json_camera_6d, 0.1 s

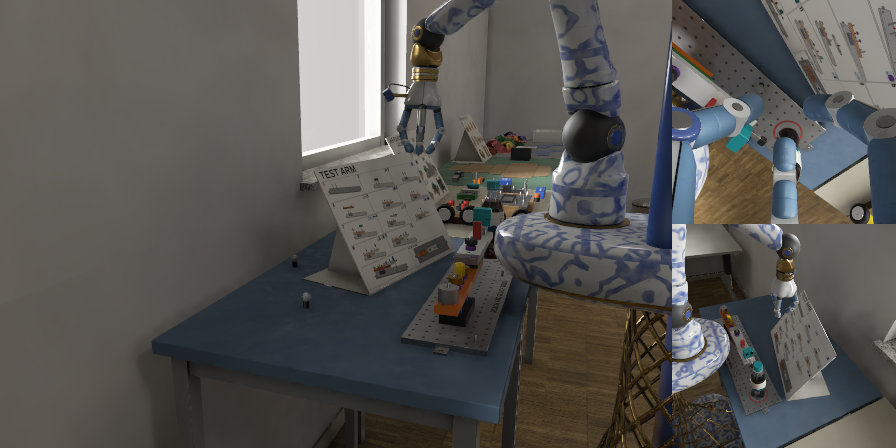R 194 -178 1315, -5 98 18, 16 -17 97, 33, tips 0 -25 147, 21 12 146, -21 13 147. Base. Camera 445, -2 -97 -24
{"arm": {"position": [0.194, -0.178, 1.315], "rotation": [-0.986, -0.076, 0.148, 0.159, -0.167, 0.973], "gripper": 0.033, "thumb": [0.000, -0.025, 0.147], "index": [0.021, 0.012, 0.146], "middle": [-0.021, 0.013, 0.147]}, "base": [0.000, 0.000, 0.000]}

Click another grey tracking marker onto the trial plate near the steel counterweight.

{"arm": {"position": [0.144, -0.187, 1.336], "rotation": [-0.949, -0.046, -0.311, -0.298, -0.182, 0.937], "gripper": 0.032, "thumb": [0.000, -0.025, 0.147], "index": [0.021, 0.012, 0.146], "middle": [-0.021, 0.013, 0.147]}, "base": [0.000, 0.000, 0.000]}
